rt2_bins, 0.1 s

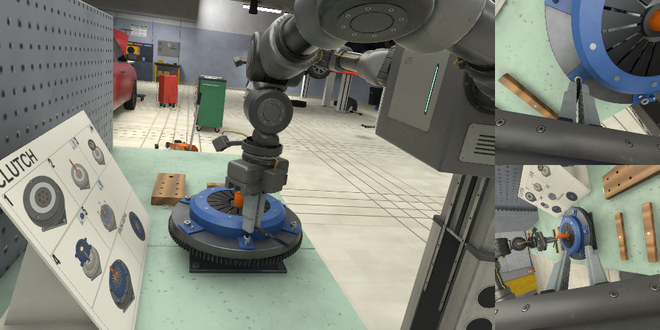R 504 -275 319, 23 78 -58, 16 -62 -76, 24. L 470 231 128, 0 0 -100, -69 -73 0, 5. Base. Camera 499 788 406, -2 -96 -29, -99 -2 12

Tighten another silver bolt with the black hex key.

0 128 128 128 128 128 128 200 128 128 128 128 128 128 219 128 128 128
